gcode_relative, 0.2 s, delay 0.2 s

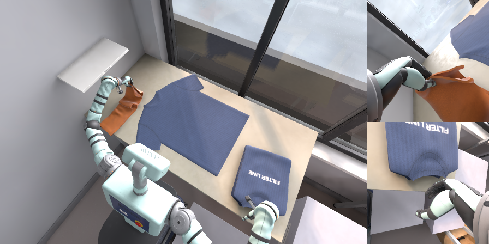R 272 -502 131, -50 34 -80, 55 -59 -59, 43, tips 13 12 104, 18 67 105, 3 67 105. L 661 509 120, 23 -4 -97, -97 9 -23, 1, tips 13 -30 105, 18 -44 106, 4 -43 104. Base. Camera 140 -255 1151, 38 25 -89, 50 -87 -3

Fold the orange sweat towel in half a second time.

T1 G91 G1 X0.0 Y0.0 Z0.0 A0.0 B0.0 C0.0 S42.0
T2 G91 G1 X19.9 Y-0.6 Z-6.9 A0.2 B1.3 C0.3 S0.0
